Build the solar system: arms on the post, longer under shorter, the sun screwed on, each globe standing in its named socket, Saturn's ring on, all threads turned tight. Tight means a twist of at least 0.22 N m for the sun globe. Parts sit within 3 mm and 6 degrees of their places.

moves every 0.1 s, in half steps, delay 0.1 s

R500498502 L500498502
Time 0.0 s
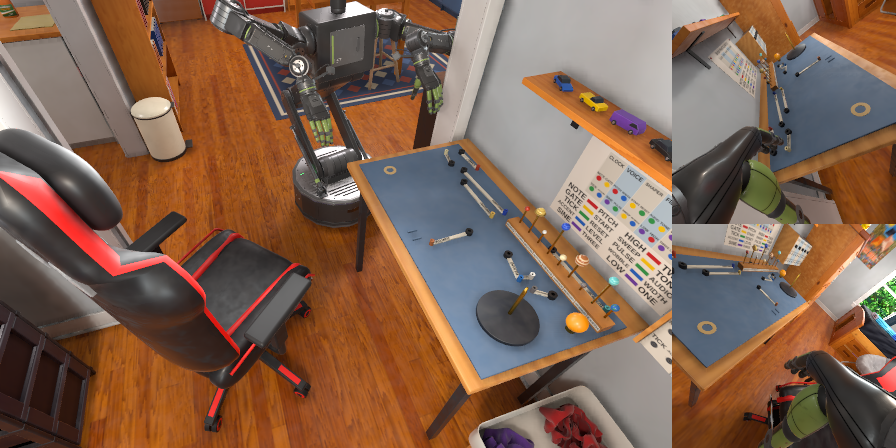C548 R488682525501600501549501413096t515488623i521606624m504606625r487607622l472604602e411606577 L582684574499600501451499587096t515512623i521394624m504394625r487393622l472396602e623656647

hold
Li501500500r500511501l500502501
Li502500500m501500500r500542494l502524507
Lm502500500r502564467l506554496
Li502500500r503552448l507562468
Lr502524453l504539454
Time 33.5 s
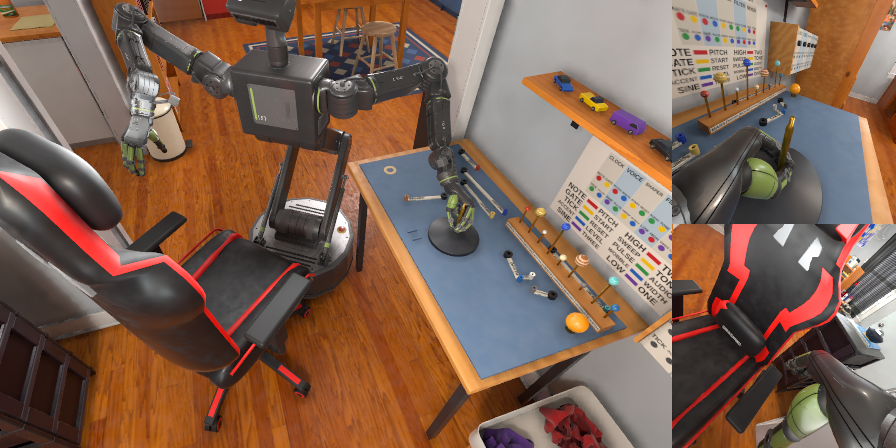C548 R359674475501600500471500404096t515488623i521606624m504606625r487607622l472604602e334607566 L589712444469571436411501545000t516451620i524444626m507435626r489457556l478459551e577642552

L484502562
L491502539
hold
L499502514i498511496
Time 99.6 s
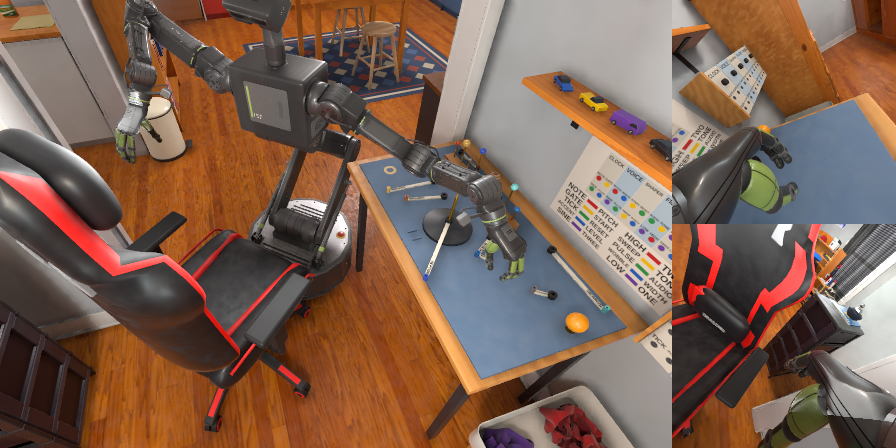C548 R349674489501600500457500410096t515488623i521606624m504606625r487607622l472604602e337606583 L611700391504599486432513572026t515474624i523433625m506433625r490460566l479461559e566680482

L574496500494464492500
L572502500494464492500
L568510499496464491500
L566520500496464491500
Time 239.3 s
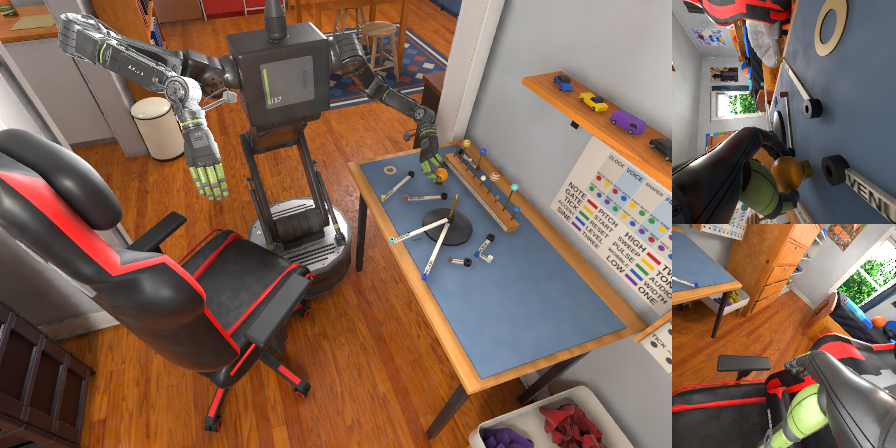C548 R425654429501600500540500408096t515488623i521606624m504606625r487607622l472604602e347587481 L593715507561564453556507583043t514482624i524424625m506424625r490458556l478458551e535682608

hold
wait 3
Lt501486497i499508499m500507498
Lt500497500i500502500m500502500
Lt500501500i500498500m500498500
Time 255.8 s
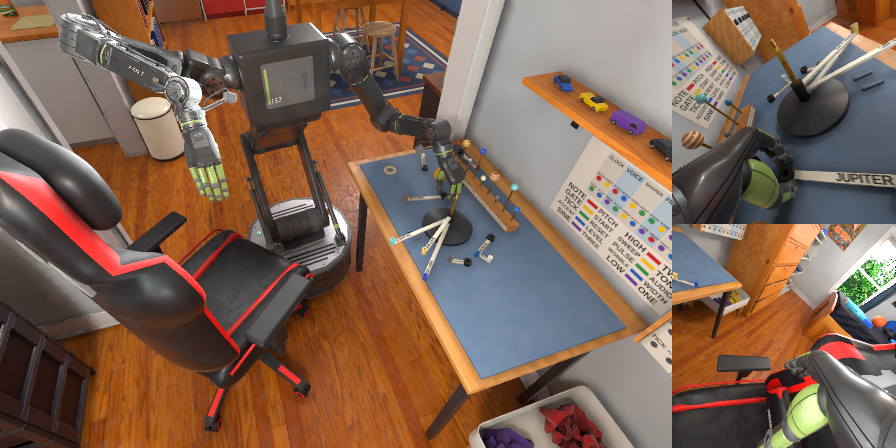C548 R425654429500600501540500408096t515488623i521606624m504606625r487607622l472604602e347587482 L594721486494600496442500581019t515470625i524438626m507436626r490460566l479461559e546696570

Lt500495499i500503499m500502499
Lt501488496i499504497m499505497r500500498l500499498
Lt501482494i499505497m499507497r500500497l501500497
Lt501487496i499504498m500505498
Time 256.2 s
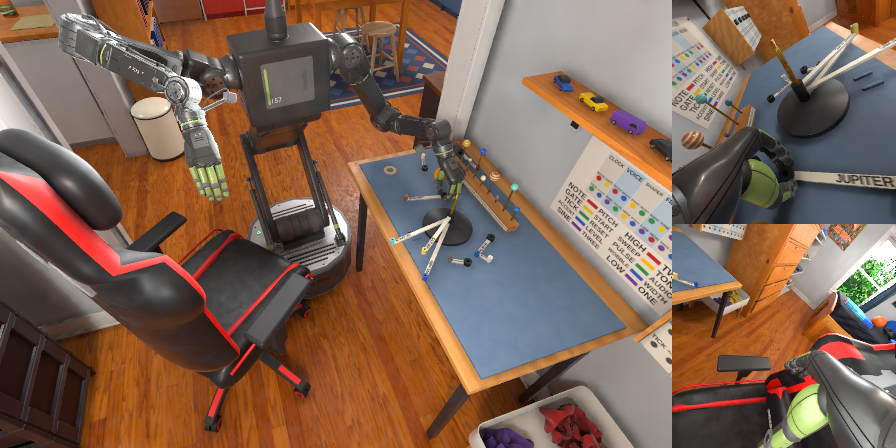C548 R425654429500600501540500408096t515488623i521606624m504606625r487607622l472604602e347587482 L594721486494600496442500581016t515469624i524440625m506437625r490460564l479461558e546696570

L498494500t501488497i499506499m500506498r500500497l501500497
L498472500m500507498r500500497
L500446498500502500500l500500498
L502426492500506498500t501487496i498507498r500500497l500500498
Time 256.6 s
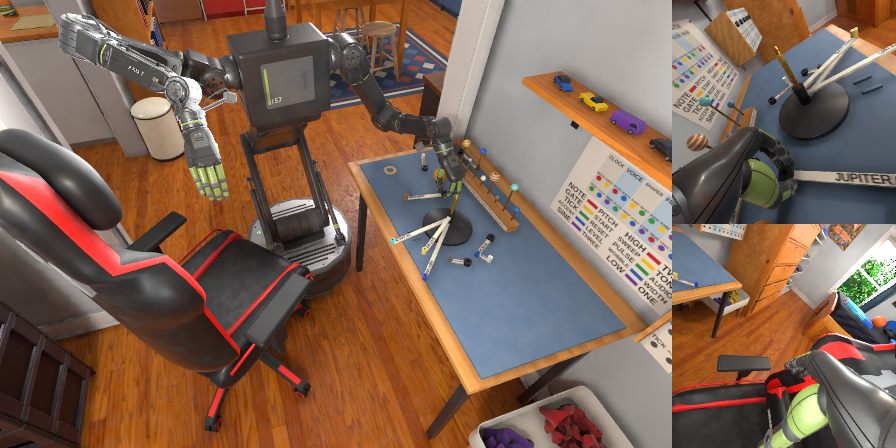C548 R425654429500600501540500408096t515488623i521606624m504606625r487607622l472604602e347587482 L594715486494600496442500581016t515469624i524440626m506436625r490460561l479461555e549695569

L500416482500512498500t501486496m500507497l500500498
L499414469502518500500r500499497l500499498
L500414455502524500500l500499498
L502418447500526500500t501485495m500507497
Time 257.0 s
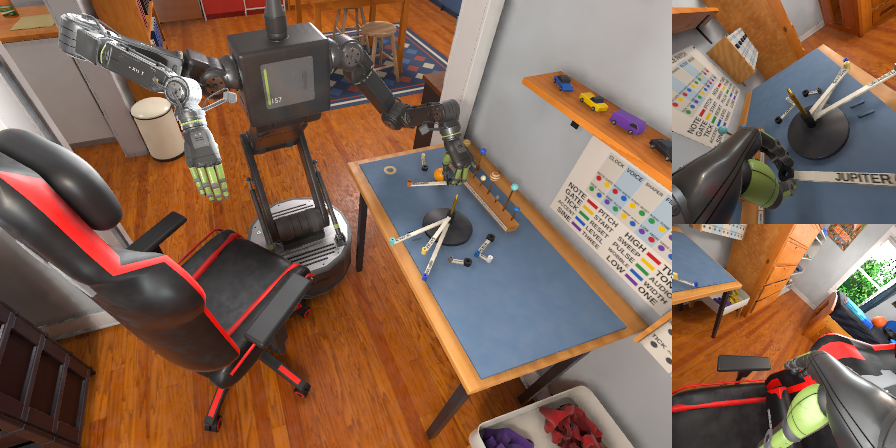C548 R425654429500600501540500408096t515488623i521606624m504606625r487607622l472604602e347587482 L593697480495600497453500588016t515469624i523440626m506437625r490459558l479460552e560687561

L501420443500526500500r499499499l500499499e546456431
L500424438500528498500i499507497m500508497e540454425
L500428434500530498500t501485495r500499499l500499499e534450424
L500438434500532498500t501484495i499508497r500499499
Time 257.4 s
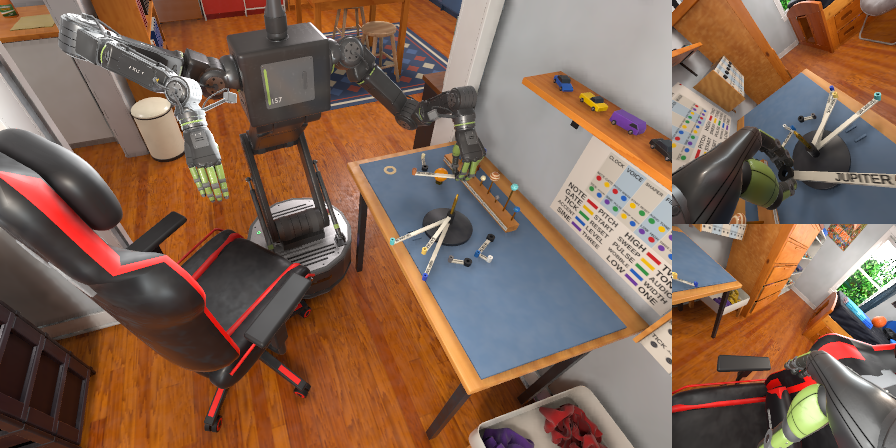C548 R425654429500600501540500408096t515488623i521606624m504606625r487607622l472604602e347587481 L594681466495600499473499596015t515469624i524440625m507437625r490458557l478459551e569677545

L500452438498532498500t501483495m499509497
L498478452498524500500r500499499
L499502467498518500500
L500526484498512500500
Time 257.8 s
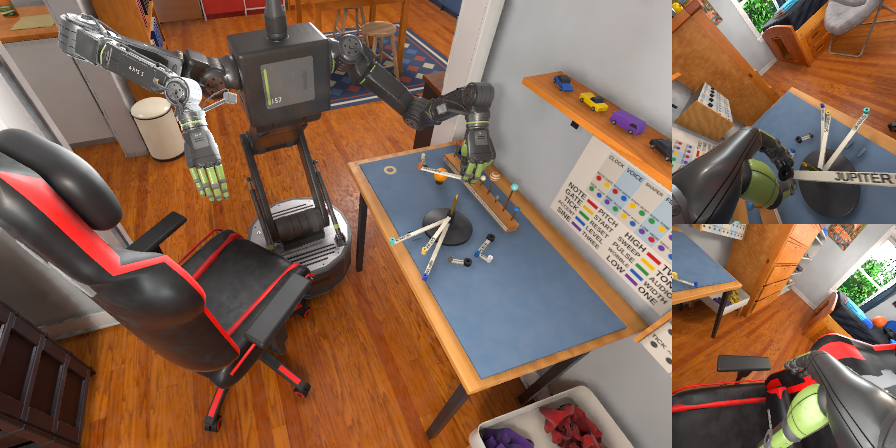C548 R425654429500600501540500408096t515488623i521606624m504606625r487607622l472604602e347587481 L593675455496600500493500600015t515468624i524440625m506437625r490457556l478458551e571670534

L501538496
L500526500
L500508502500500498500
hold
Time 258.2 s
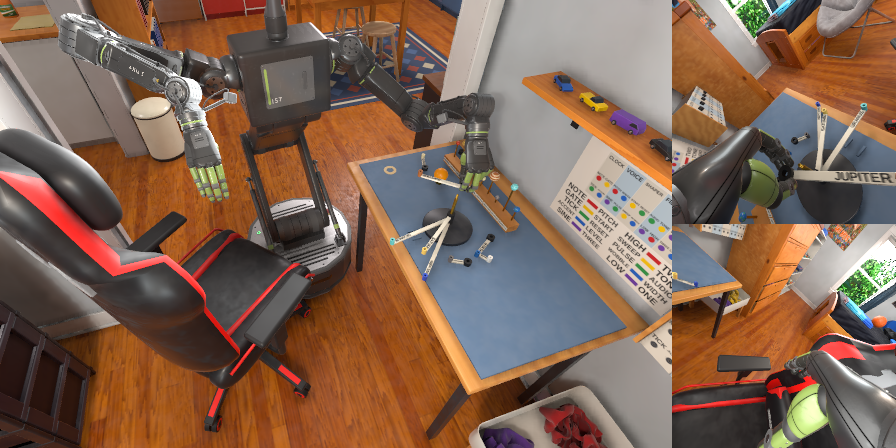C548 R425654429500600501540500408096t515488623i521606624m504606625r487607622l472604602e347587481 L594681454497600500495500600015t515468624i524440625m506437625r490457556l478458551e570672535

hold
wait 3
L497496503
hold
hold
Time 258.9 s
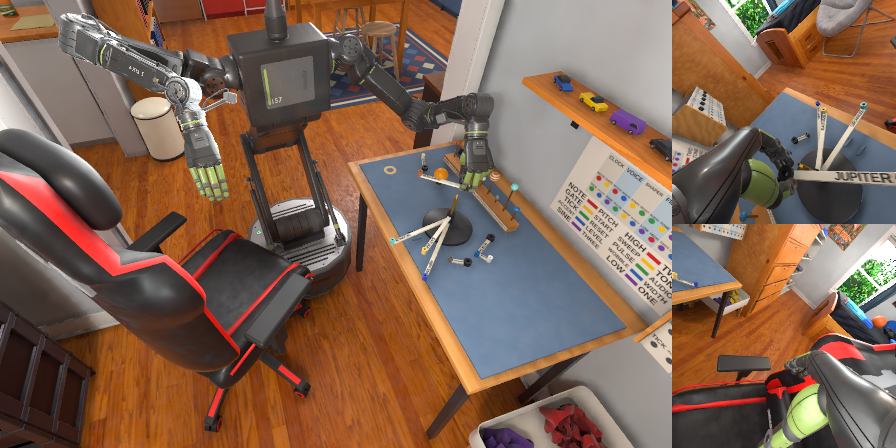C548 R425654429500600501540500408096t515488623i521606624m504606625r487607622l472604602e347587481 L593681454497600500495500600015t515468624i524440625m506437625r490457556l478458551e570672535

hold
L498500500500500502500
L497502497
L495502497498500502500
L493502496498500502500
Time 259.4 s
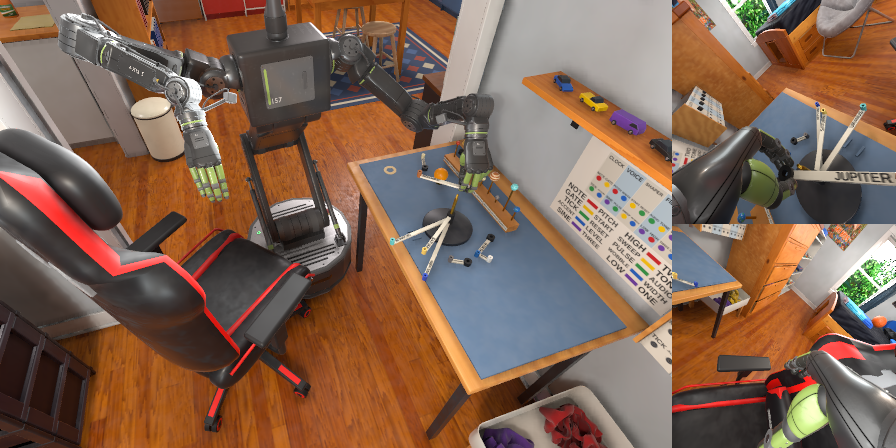C548 R425654429500600501540500408096t515488623i521606624m504606625r487607622l472604602e347587481 L593682453496600499495500600015t515468624i524440625m506437625r490457556l478458551e569673535

L493502496
L493502496500500502500
L493504496498500502500
L493504496498500502500
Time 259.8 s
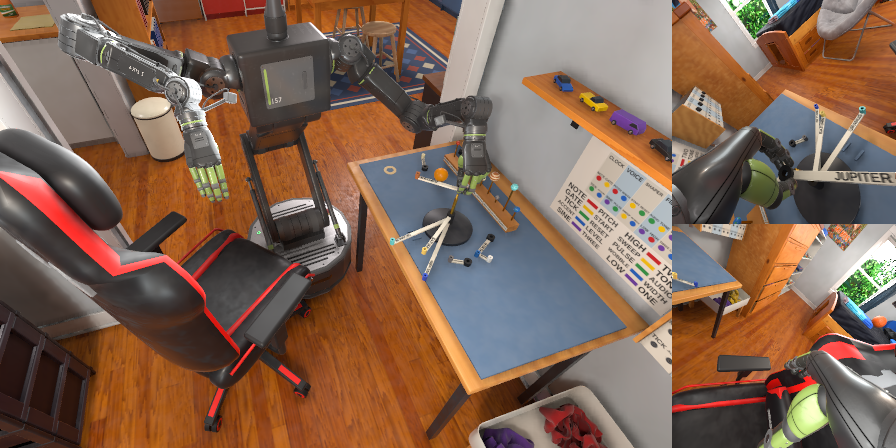C548 R425654429500600501540500408096t515488623i521606624m504606625r487607622l472604602e347587481 L591683452494600498495501600015t515468624i524440625m506437625r490457556l478458551e569674535

L493502496
L493502496498500502500
L493504496
L497504497500500502500
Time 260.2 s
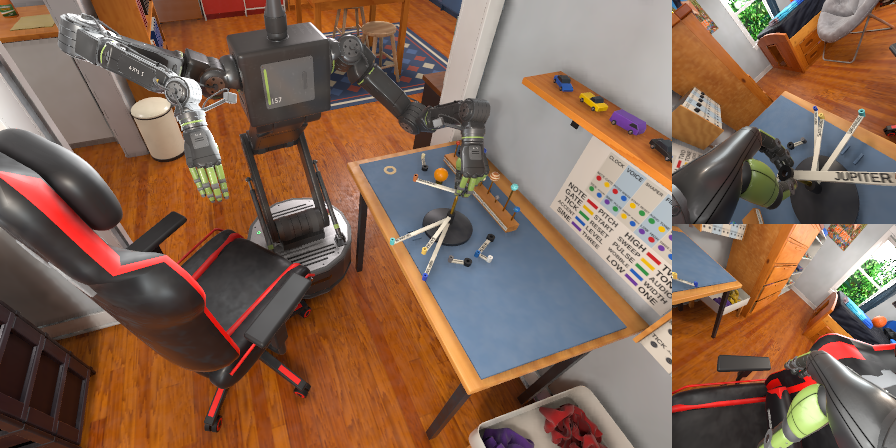C548 R425654429500600501540500408096t515488623i521606624m504606625r487607622l472604602e347587481 L590684451493600497495503600015t515468624i524440625m506437625r490457556l478458551e568675534

L498506500
L498508502t500483494m500509496
L500506502
hold
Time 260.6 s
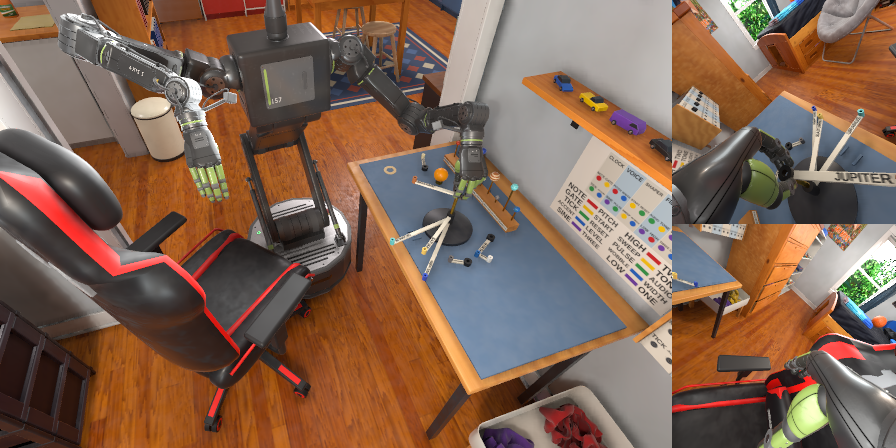C548 R425654429500600501540500408096t515488623i521606624m504606625r487607622l472604602e347587481 L589686451493600497495502600015t515468624i524441625m506436625r490457556l478458551e567675535

L500498502
hold
hold
L500510502
L500522502
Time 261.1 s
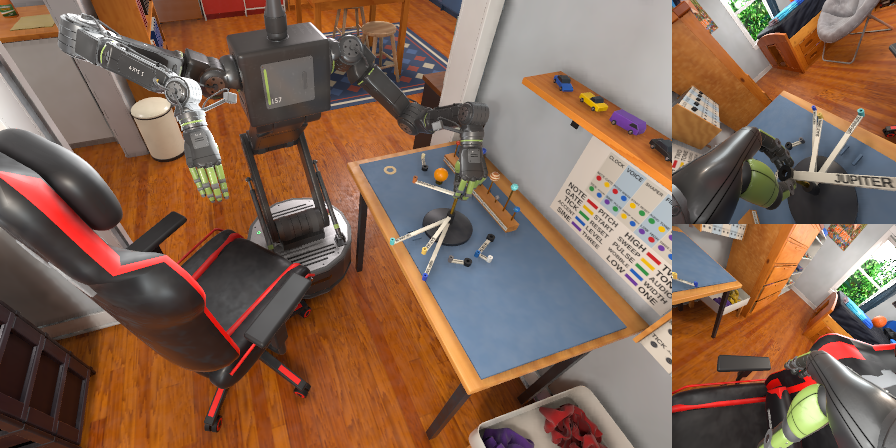C548 R425654429500600501540500408096t515488623i521606624m504606625r487607622l472604602e347587481 L589686451493600497495502600015t515468624i524441625m506436625r490457556l478458551e567676535

L500530502
L500536502
L500546502
L502550500
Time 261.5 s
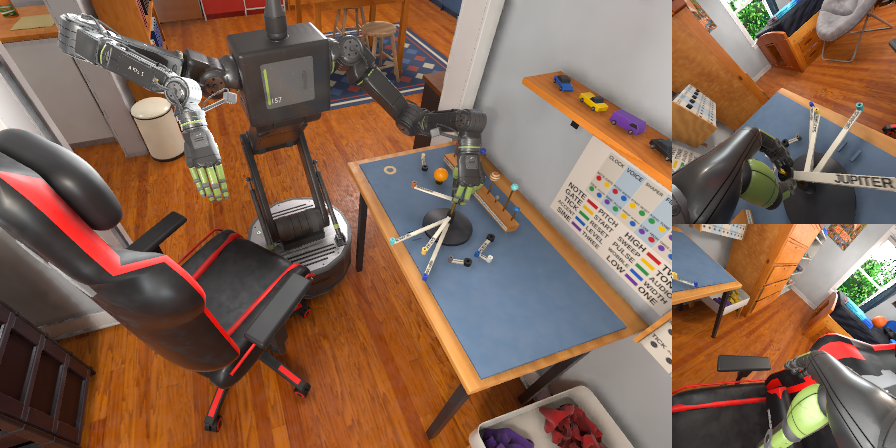C548 R425654429500600501540500408096t515488623i521606624m504606625r487607622l472604602e347587481 L589694451493600498495502600015t515468624i524441625m506436625r490457556l478458551e565679537

L502544500
L500536502
L502528502
L502518500
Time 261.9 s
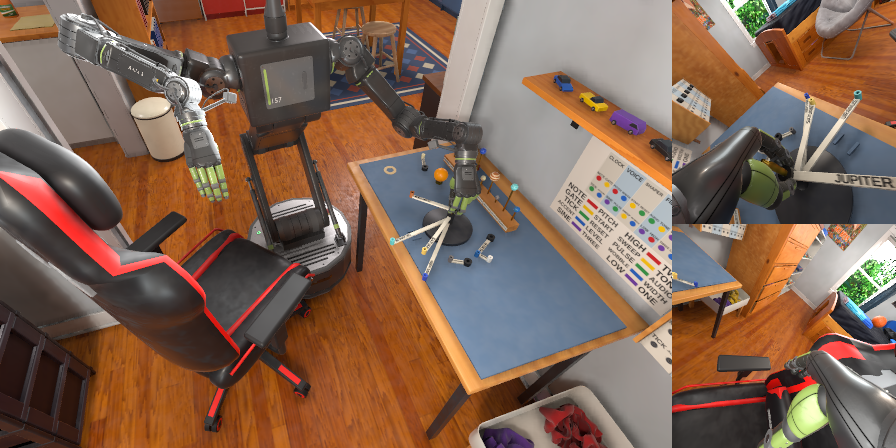C548 R425654429500600501540500408096t515488623i521606624m504606625r487607622l472604602e347587481 L589703451493600497495502600015t515468624i524441625m506437625r490457556l478458551e563682539

L500508500
hold
L502502502
hold
hold
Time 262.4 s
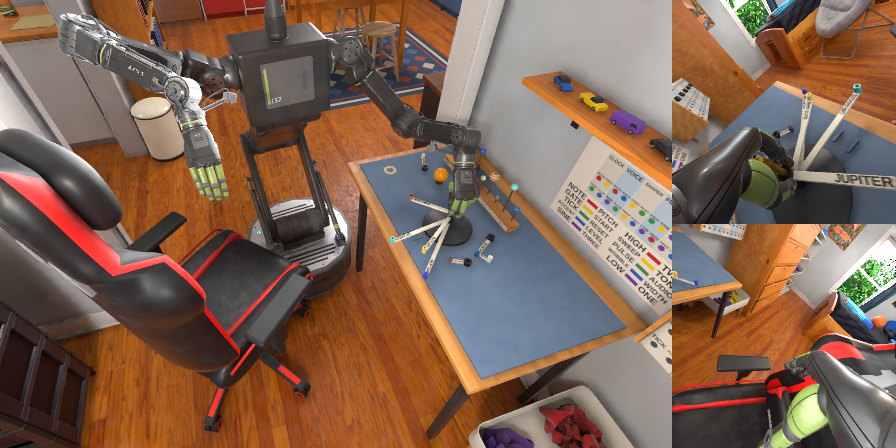C548 R425654429501600501540500408096t515488623i521606624m504606625r487607622l472604602e347587481 L589705451493600497495502600015t515468624i524441625m506436625r490457556l478458551e563682539

Lt501487496i499506498m500507497
L502500502t500496499i499502499m500502499
L502498502t500501500i500499500m500499500
L502494500t500503500i500497500m500497500
L506474501t500505500i500495500m500495500
L514454503t500508500i500489500m500492500r500500503l500501504
L532448505t500507500i500489500m500496500r500501503l500501503
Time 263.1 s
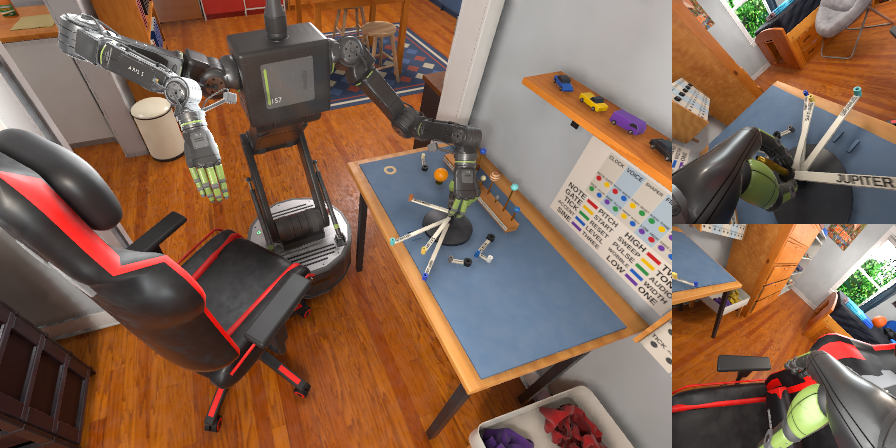C548 R425654429500600501540500408096t515488623i521606624m504606625r487607622l472604602e347587481 L590701451493600497495502600024t515473624i524436625m506432625r490457556l478458551e565680538

L546452506i500493500m500497500r500502507l501502506
L554452514500492500500t500503500i500497500m500498500r500501503l500501503
L554450524500482500500
L547448547500472500500r500500502l500500502
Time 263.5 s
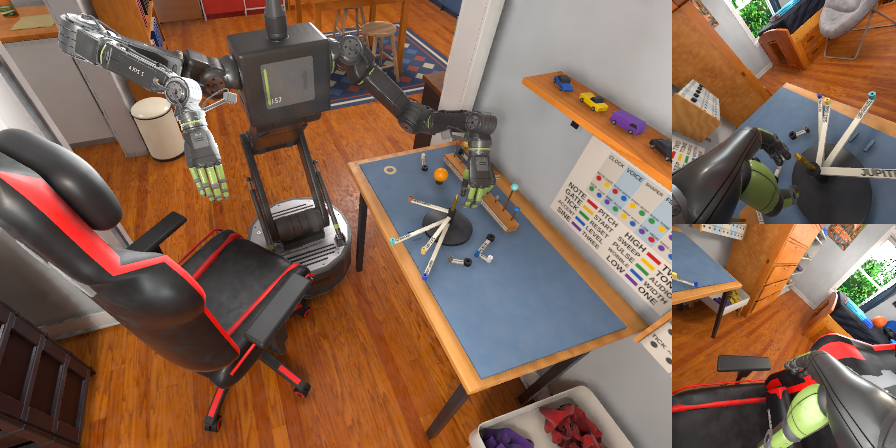C548 R425654429500600501540500408096t515488623i521606624m504606625r487607622l472604602e347587481 L601691453493600497491502600037t515479624i524427625m506427625r490459561l478461556e570673537

L540446568500466500500
L533450581500464500500e509502549
L528454586500462500500r500500502l501500502
L523462587500462500500r500500502
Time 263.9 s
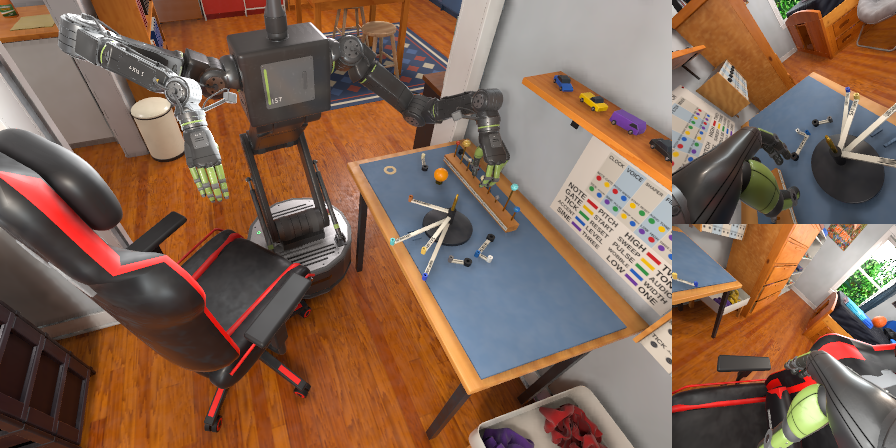C548 R425654429500600501540500408096t515488623i521606624m504606625r487607622l472604602e347587481 L610680468494600495465502594038t515480624i524427625m506427625r490459563l478461558e572673547

L521468589502462500500
L519476590502462500500r500501501
L517482590502462500500r500501501
L514490591502464502500
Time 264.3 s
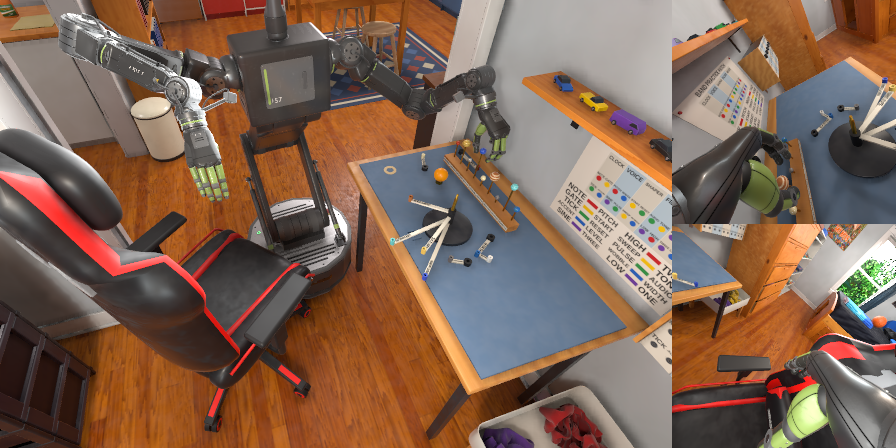C548 R425654429500600501540500408096t515488623i521606624m504606625r487607622l472604602e347587481 L615674487496600494439502580038t515480624i524427625m506427625r490460565l479461559e572674560

L514496591502464502500
L512502593502462500500
L512510591502462500500
L510518590502462500500
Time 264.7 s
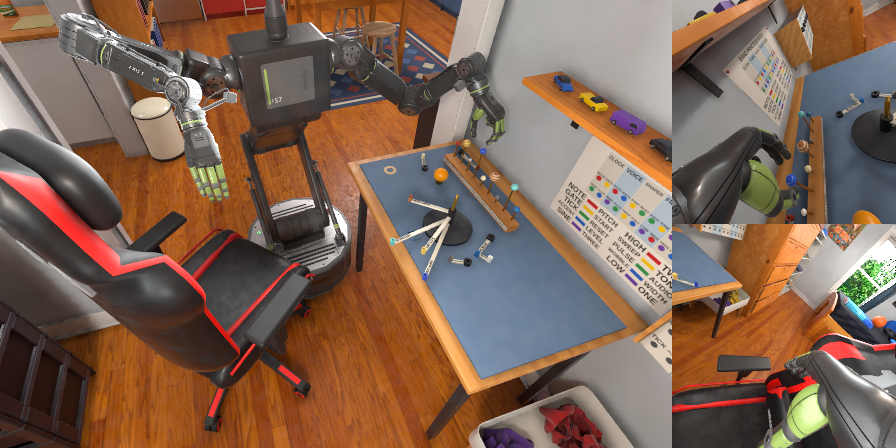C548 R425654429500600501540500408096t515488623i521606624m504606625r487607622l472604602e347587481 L619673508497600493419502559038t515480624i524427625m506427625r490460566l479461560e568678570

L510526590502462502500
L510534590502462502500
L509544588502462500500
L507554586502462500500
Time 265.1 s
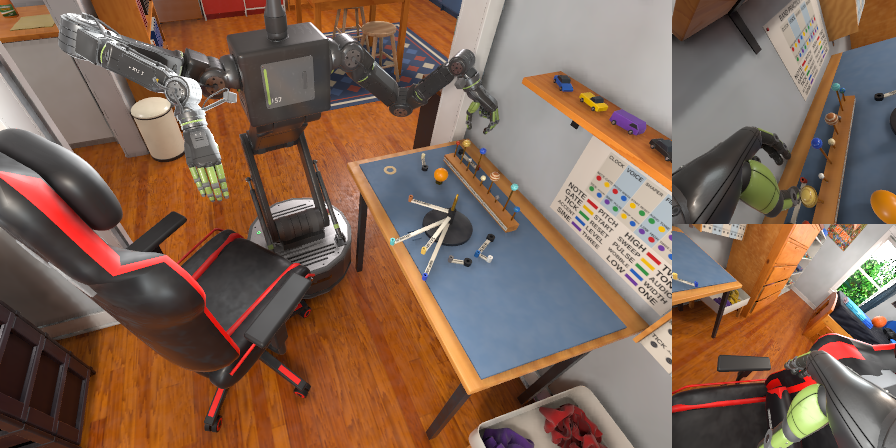C548 R425654429500600501540500408096t515488623i521606624m504606625r487607622l472604602e347587481 L622679527499600492406501533038t515480624i524427625m506427625r490460566l479461560e559685577

L508564582502464502500
L508576574502464502500
L506586565502466500500
L503594550502472500500
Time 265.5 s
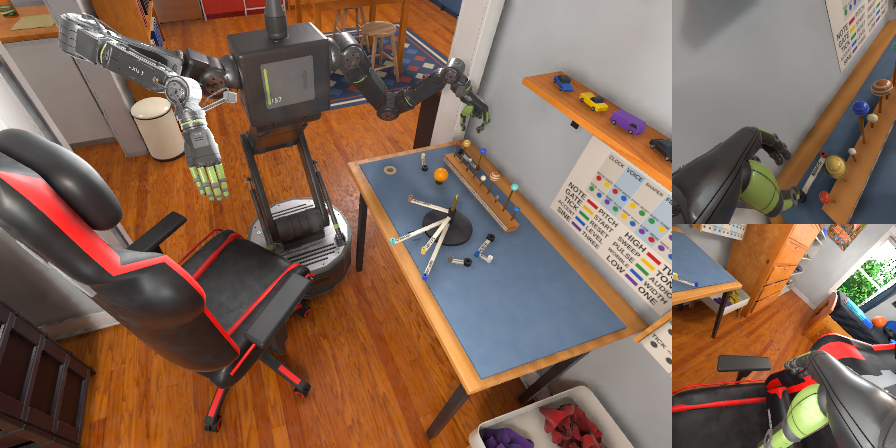C548 R425654429500600501540500408096t515488623i521606624m504606625r487607622l472604602e347587481 L624694545500600492400500506038t515480624i524427625m506427625r490460566l479461560e546693581

L501596531502478500500
L501582515502486500500
L499564504
L498534500
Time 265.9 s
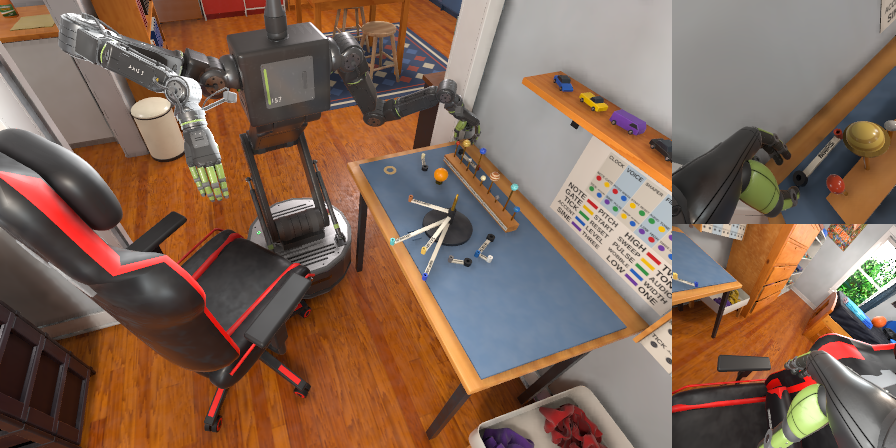C548 R425654429500600501540500408096t515488623i521606624m504606625r487607622l472604602e347587481 L624714551500600493400499492038t515480624i524427625m506427625r490460566l479461560e536698580

hold
hold
L500498498
hold
L500498498500498500500
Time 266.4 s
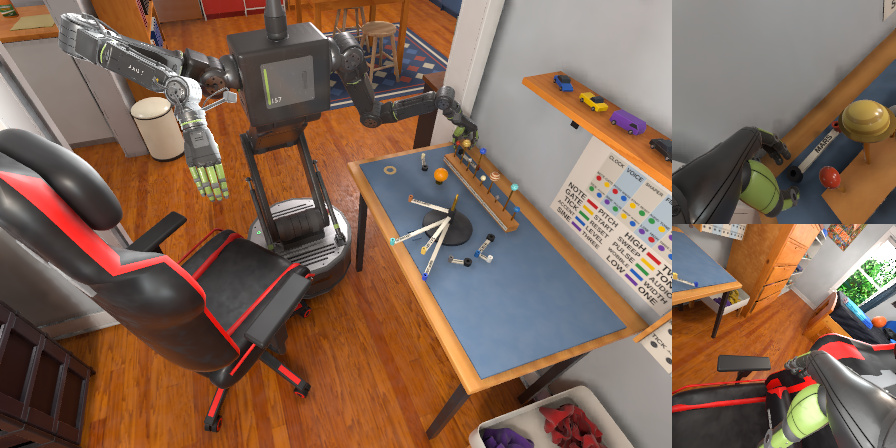C548 R425654429500600500540500408096t515488623i521606624m504606625r487607622l472604602e347587481 L624716551500600493400500492038t515480624i524427625m506427625r490460566l479461560e536698580

L500508498t500498500i499501500m500501500
L501526496t501493499i499504499m500503499r500500499l500500499
L500530498t500498500i500501500m500501500r499500500l500501500
Lt500492499i500504500m500504500r500499499l500500499
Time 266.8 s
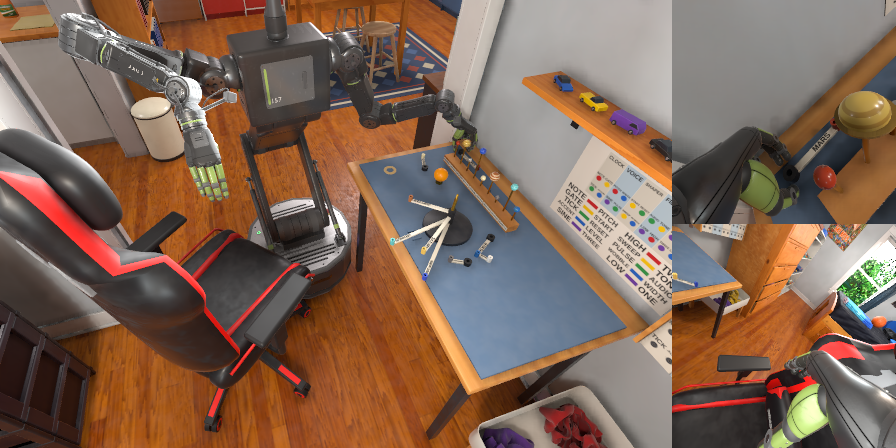C548 R425654429500600501540500408096t515488623i521606624m504606625r487607622l472604602e347587481 L624721551500600493400500491032t516475624i523429625m506429625r490460565l479461559e534699580

L500502500t500499500i500500501m500501500r500500501l500500501
Lt500493499i500504499m500504499r500499499l500500499
Lt500499501i500505500m500504500r500500501l500500501
hold
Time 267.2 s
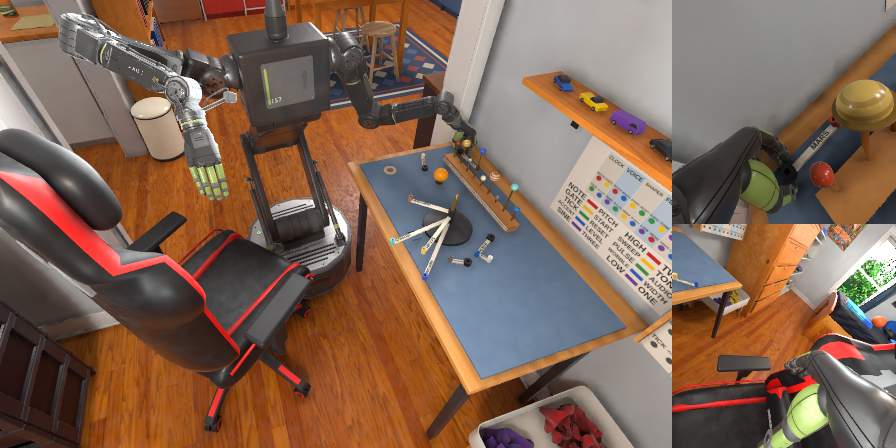C548 R425654429500600501540500408096t515488623i521606624m504606625r487607622l472604602e347587481 L624721551500600493400500491024t515471623i524432625m506432624r490459565l479461559e534699580

Lt500499501m500503501
Lt500496500i500504500m500504500
Li500505500m500504500
Lt499500500i500503500m500505500
